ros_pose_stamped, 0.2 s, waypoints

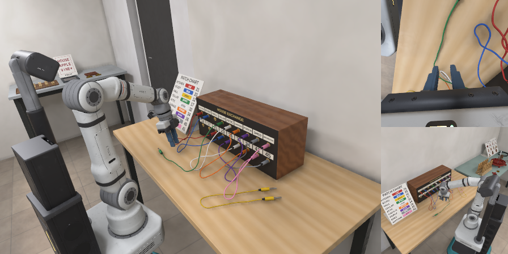R 384 20 117, 5 -21 -98, 96 27 -1, 24. Base. Camera -279 -789 682, 63 65 -43, 68 -72 -11
pose: {position: {x: 0.3843, y: 0.0202, z: 0.1167}, orientation: {x: 0.600, y: 0.793, z: -0.069, w: 0.084}}
gripper: {position: 0.0237}
base: {forward: 0.0000, left: 0.0000, turn_left: 0.000}

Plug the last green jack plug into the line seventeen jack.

pose: {position: {x: 0.3938, y: 0.0259, z: 0.1228}, orientation: {x: 0.531, y: 0.839, z: -0.066, w: 0.097}}
base: {forward: 0.0001, left: 0.0000, turn_left: 0.000}
